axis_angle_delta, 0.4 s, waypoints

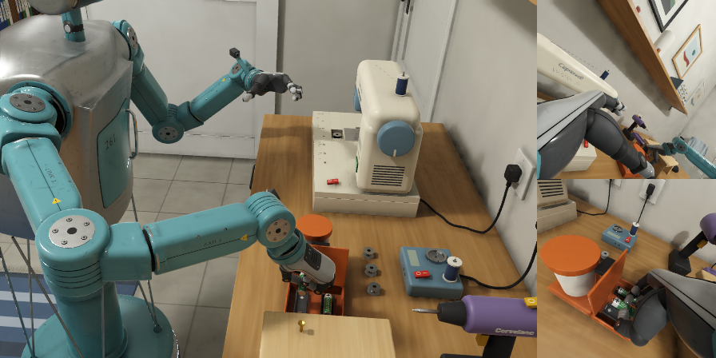R 585 -297 57, -20 31 -93, 97 -7 -23, 2, tips 18 34 106, 19 57 108, 7 45 64. L 492 137 250, -8 -100 -3, -98 8 -20, 96, tips 15 12 123, 21 -106 124, 4 -106 125. Camera 549 -990 728, -4 84 -53, 100 7 3

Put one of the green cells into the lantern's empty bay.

right position: 0.1 0.1 -1.7; rotation: -0.84 -0.36 0.40 0.4; gripper: 0.0; thumb: 0.0 0.2 -0.1; index: 0.0 -0.4 -0.2; middle: 0.0 0.0 0.0
left position: 0.0 0.0 0.0
